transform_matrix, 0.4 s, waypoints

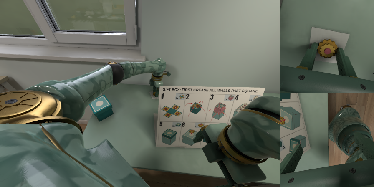R 320 -46 996, 0 0 -100, -67 -74 0, 110. L 601 316 817, -5 -8 -100, -61 -79 9, 40. Base. Head 41 46. Camera 136 53 1352, 52 46 -72, 66 -75 0
right matrix: 0.742 -0.671 -0.002 0.320 -0.671 -0.742 -0.005 -0.046 0.002 0.005 -1.000 0.996; gripper: 0.110
left matrix: 0.789 -0.612 -0.052 0.601 -0.614 -0.786 -0.075 0.316 0.005 0.091 -0.996 0.817; gripper: 0.040
base: 0.000 0.000 0.000
head: 0.721 0.799

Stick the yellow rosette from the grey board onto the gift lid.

left matrix: 0.789 -0.614 -0.002 0.600 -0.614 -0.789 -0.007 0.314 0.002 0.007 -1.000 0.842; gripper: 0.034
